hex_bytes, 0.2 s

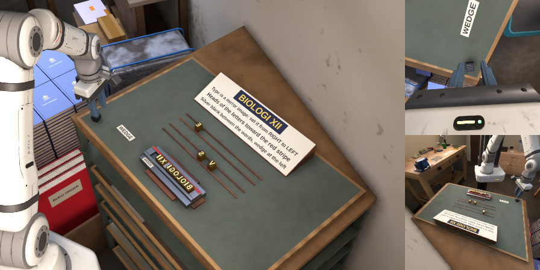R -301 1009 1008, 1 100 0, -43 0 -90, 32. Camera 1092, 0 75 67, 100 0 0

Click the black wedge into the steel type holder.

72D7C58728037EC7C5B5B
